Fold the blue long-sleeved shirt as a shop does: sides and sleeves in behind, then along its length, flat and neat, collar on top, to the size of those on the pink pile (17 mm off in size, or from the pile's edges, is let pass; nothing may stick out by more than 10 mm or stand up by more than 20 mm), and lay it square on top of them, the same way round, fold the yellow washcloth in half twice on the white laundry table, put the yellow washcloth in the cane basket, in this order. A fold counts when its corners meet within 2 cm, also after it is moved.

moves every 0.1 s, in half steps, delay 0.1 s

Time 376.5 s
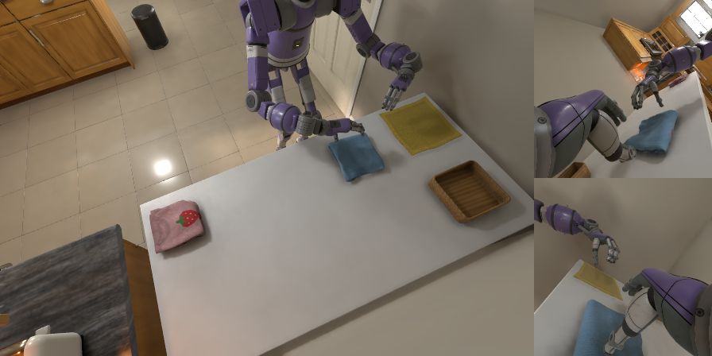C562 R562731424550587505586450508093t518494625i522602625m504602626r487602622e467718466 L606724454464574444539567563048t515485625i521422625m504422625r488421622e605726558

Rt552577467i505537476m501542484r498524491
Rt516585453i504527481m501538482r497530485
Rt488564461i502512489m500524485r497523486
Rt480536477i501503496m500510491r498513490
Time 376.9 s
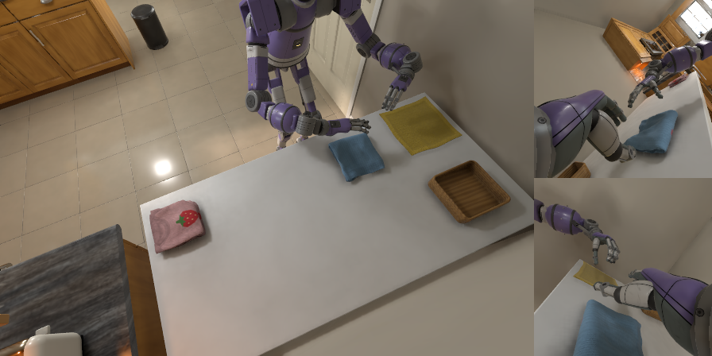C562 R562731424550587505586450508038t572590582i526639602m504647609r484634608e467718466 L606724454464574444539567563048t515485625i521422625m504422625r488421622e605726558

Rt487513492i500503496m500507493r498510491
Rt492504499i500504495m500505495r499508493
R503508500t496502500i500503497
R504524502
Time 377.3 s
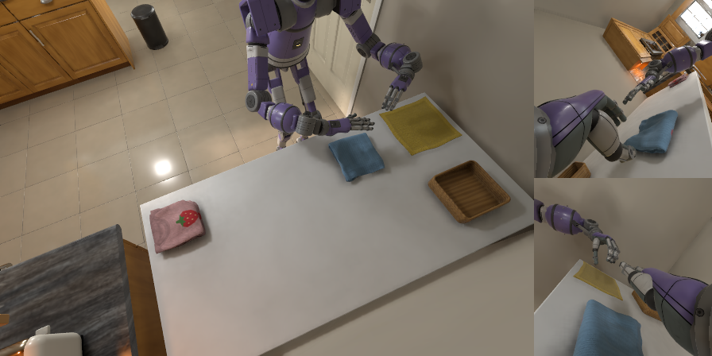C562 R562731424550587505586450508030t556603575i526643597m504653602r482645598e467718467 L606724454464574444539567563048t515485625i521422625m504422625r488421622e605726558

R505536504r500501498
R507542502r500502498
R508548504r500501498
R506550505r500499501
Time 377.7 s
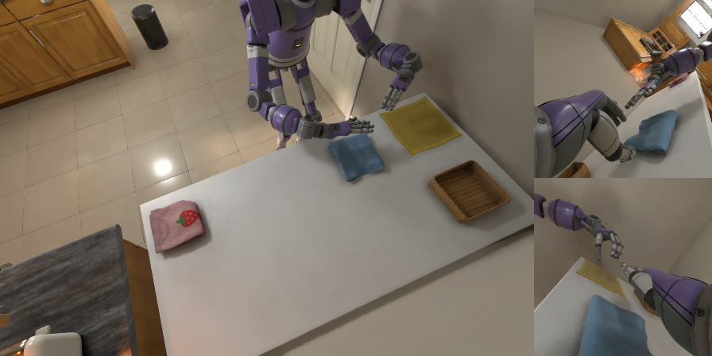C562 R564741424550587505586450508030t556604574i526644597m504653602r482646596e469721469 L606724454464574444539567563048t515485625i521422625m504422625r488421622e605726558

R506550505500502500500
R506550505r500499501
R506548505
R505544504
